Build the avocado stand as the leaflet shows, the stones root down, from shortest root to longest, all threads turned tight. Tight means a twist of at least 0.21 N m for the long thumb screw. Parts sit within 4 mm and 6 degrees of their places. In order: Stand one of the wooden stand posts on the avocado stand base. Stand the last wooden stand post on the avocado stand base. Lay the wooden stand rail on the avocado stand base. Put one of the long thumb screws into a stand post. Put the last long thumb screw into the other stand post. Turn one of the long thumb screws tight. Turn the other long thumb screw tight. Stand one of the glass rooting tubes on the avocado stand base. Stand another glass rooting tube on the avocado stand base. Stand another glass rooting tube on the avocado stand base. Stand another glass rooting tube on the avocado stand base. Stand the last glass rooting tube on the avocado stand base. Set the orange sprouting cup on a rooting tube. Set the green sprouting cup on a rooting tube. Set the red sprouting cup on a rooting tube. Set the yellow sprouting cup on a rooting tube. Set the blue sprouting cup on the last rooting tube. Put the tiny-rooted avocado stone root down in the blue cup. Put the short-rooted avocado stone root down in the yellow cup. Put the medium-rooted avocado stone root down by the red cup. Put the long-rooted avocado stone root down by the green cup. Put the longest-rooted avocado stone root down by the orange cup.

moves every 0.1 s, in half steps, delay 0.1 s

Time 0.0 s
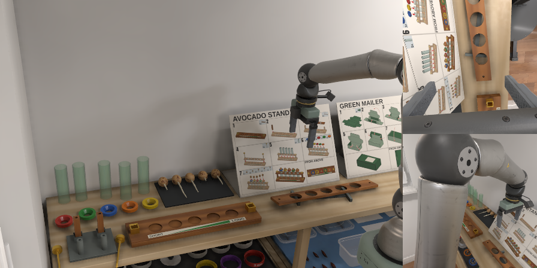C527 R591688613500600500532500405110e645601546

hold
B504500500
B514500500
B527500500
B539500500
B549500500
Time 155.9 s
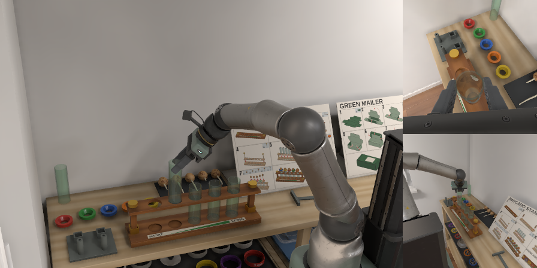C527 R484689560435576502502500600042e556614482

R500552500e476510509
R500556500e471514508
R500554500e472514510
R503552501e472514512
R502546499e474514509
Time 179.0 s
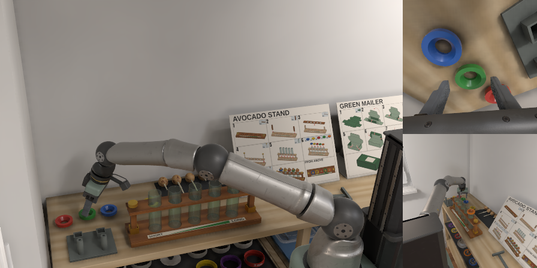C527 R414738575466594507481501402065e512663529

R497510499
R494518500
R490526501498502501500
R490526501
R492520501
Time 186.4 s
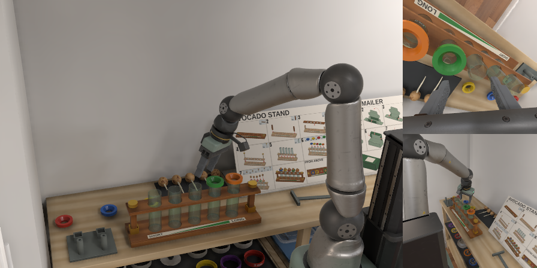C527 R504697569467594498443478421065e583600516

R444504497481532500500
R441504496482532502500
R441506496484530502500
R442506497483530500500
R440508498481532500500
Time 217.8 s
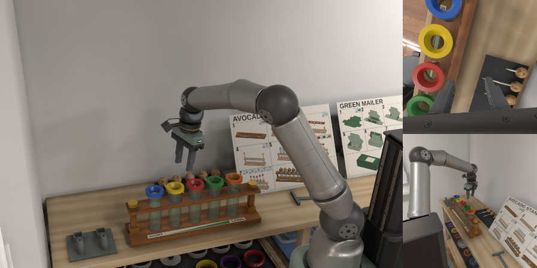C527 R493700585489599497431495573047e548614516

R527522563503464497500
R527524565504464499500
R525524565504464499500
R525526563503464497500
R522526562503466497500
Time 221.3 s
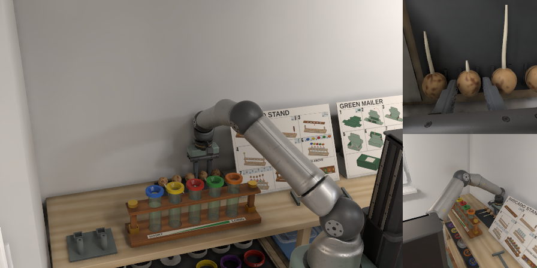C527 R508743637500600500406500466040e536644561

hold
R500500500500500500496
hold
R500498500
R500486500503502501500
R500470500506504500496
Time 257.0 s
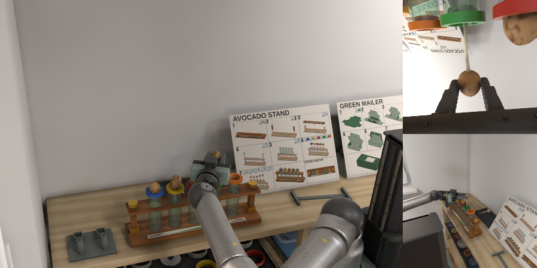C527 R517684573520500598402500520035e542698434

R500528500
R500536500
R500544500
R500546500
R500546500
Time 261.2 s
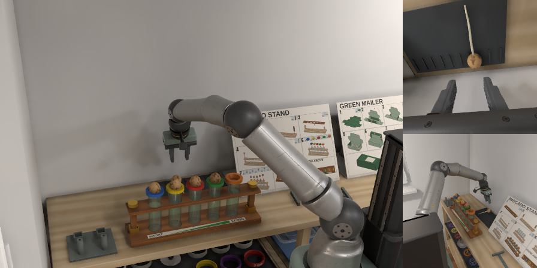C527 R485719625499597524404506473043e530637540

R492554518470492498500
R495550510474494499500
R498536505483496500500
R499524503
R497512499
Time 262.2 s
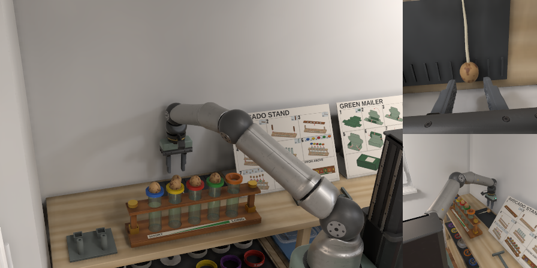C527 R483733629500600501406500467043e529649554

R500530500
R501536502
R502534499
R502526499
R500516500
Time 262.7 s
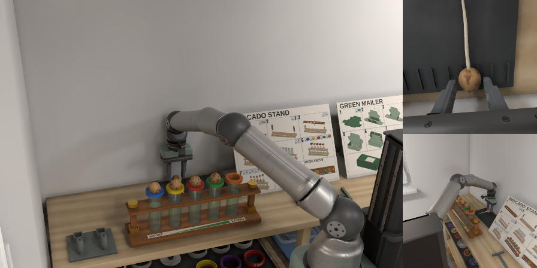C527 R484741629500600500406500467043e528652556

R498510501
hold
hold
R500500500500500500496
hold
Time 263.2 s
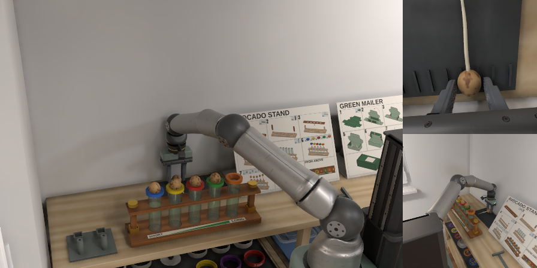C527 R483743629500600500406500467039e527653556

R500500500500500500496
hold
R500500500500500500496
hold
R500498500
R500488500501498502506
R502476499502494506500
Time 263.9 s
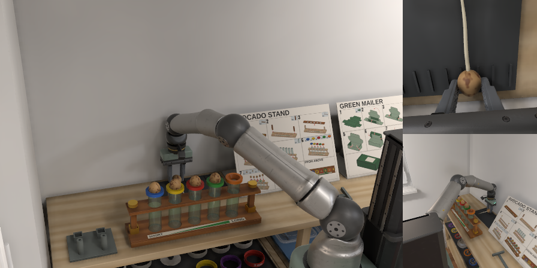C527 R483742629499600500406499466035e528652556

R501462497507490513500
R502452495509486518500
R509442488511482524500
R512440485513480525500
R516438479514480527500
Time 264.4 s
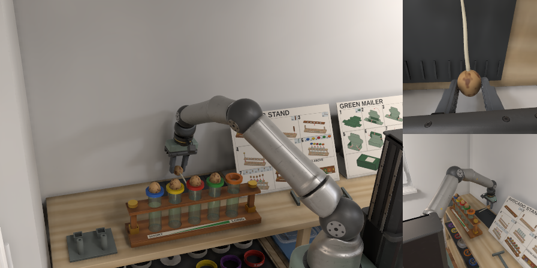C527 R485728627480598508413486452035e537634550

R519440476512480528500
R523438475511478526500
R523438470513478525500e572438475
R525438470513480525500
R529438468511480526500
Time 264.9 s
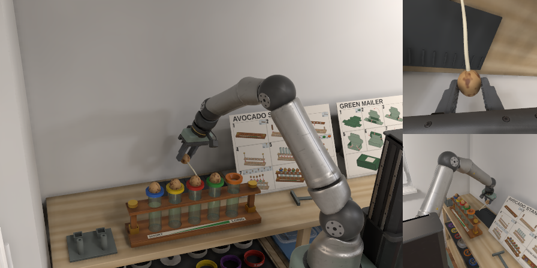C527 R491711619455588513430474434035e558615543

R530438466512478528500
R530438464512478528500
R531440461511478526500
R533440461512478528500
R535440460514478527500
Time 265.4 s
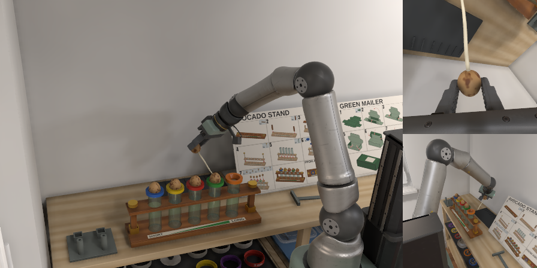C527 R500694609431571511453467418035e579605535

R535442460514478527500
R535444460511478526500
R536446459511478526500
R538448457514478527500
R540450456514480527500
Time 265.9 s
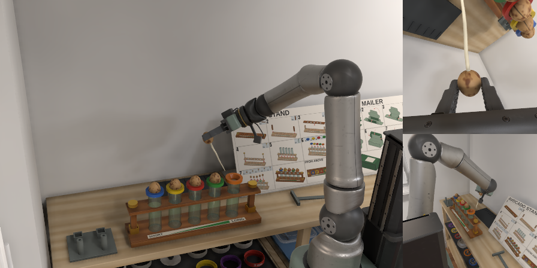C527 R510678598414550503479470407035e591600525

R538452457512480528500
R538454457512478528500
R538460459511478526500
R538462457511478526500
R538470459514478527500
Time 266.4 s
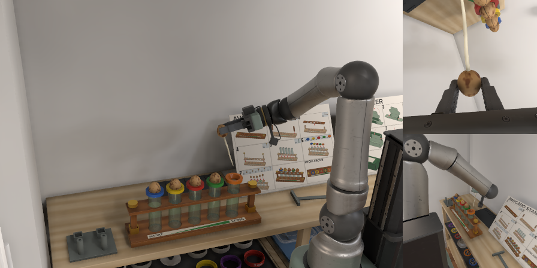C527 R521666586404527490504479402035e597599519

R536478459514478527500
R532490465512478528500
R527502469511478526500
R520516478511480524500
R514526485509484520500
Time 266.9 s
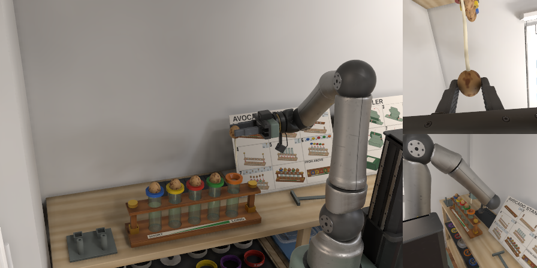C527 R529664576404505473527496404035e595600526

R506526492507490513500
R501520496502494506500
R499512498
hold
hold
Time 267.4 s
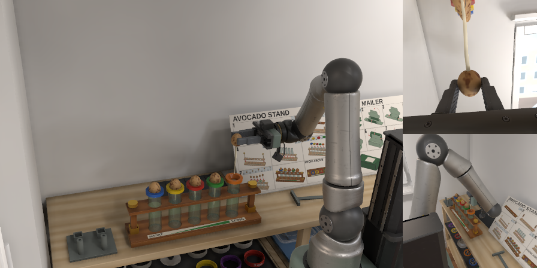C527 R530669575405500468532500405035e591602533

hold
R500506500
R500512500
R501518502
R501524502
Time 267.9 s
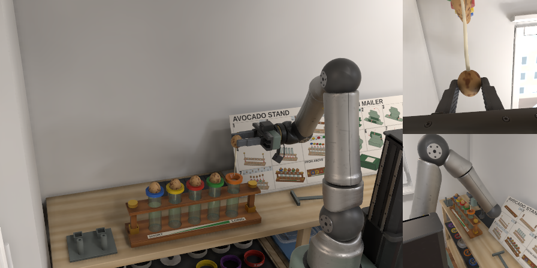C527 R530671575405500468532500405035e590603535

R500526500
R500526500
R500526500502500499500
R498528501
R498528501
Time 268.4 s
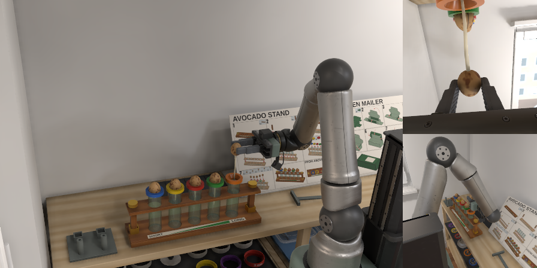C527 R530679575405501468532501405035e587605541

R500528500
R501528502
R501534502
R500542500
R500550500
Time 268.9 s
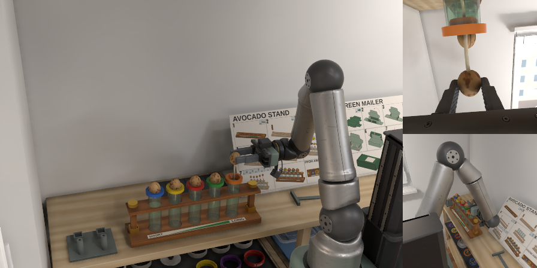C527 R530688575405500468532501405035e583609550

R500552500
R500550500
R500540500
R500530500e497516527
R500518500
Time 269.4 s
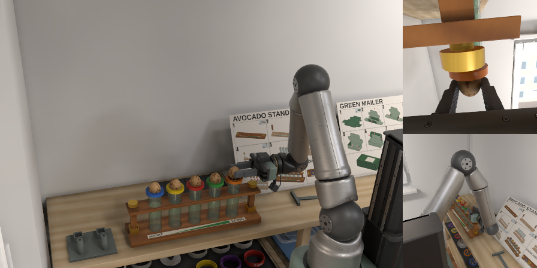C527 R530700575405500468532501405035e579616561

R500510500
hold
hold
hold
R501500502500500500511
hold
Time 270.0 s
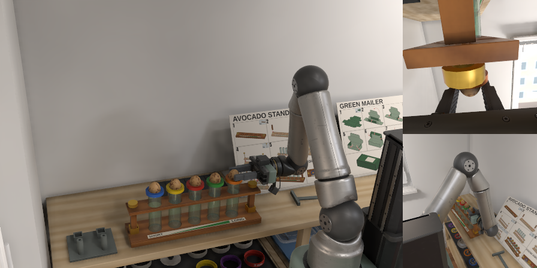C527 R530701576405501468532501405037e579617562

hold
hold
R502498499
R507494502
R515484505
R522470509
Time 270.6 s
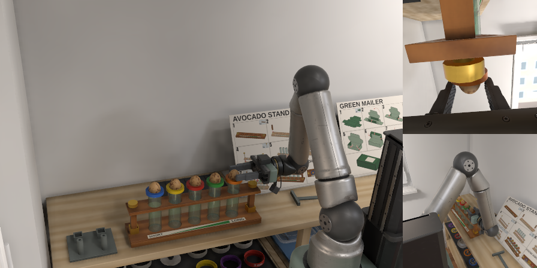C527 R532700576405501468532501405046e580616561

R524456506
R519444506
R512438504
R504434501
R500440500
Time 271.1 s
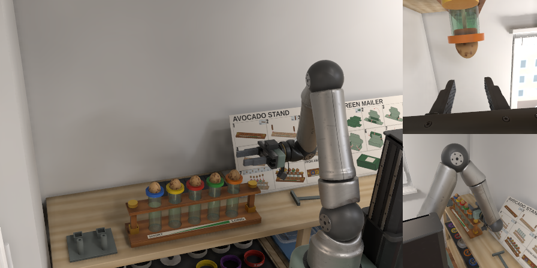C527 R536684578405501468532501405046e587608548

R500456500
R500474500
R500488500
hold
hold
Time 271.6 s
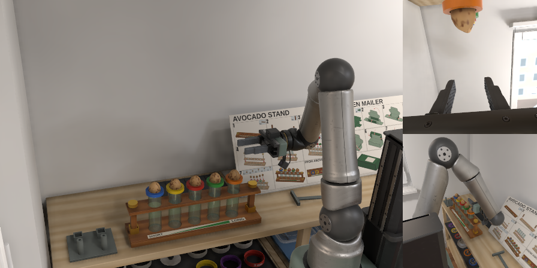C527 R536677578405501468532501405046e589605542

hold
hold
hold
hold
hold
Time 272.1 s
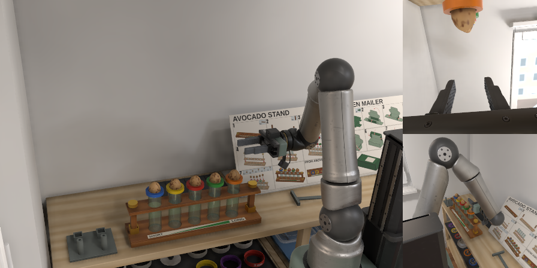C527 R536678578405501468532501405046e589605542

hold
hold
hold
hold
hold
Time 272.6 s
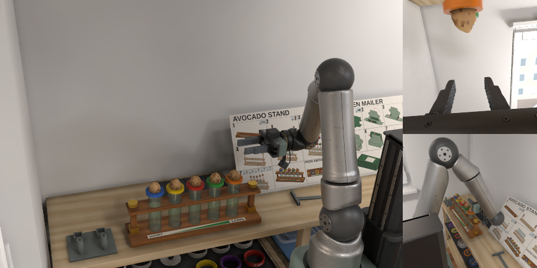C527 R536678578405501468532501405046e589605542

done
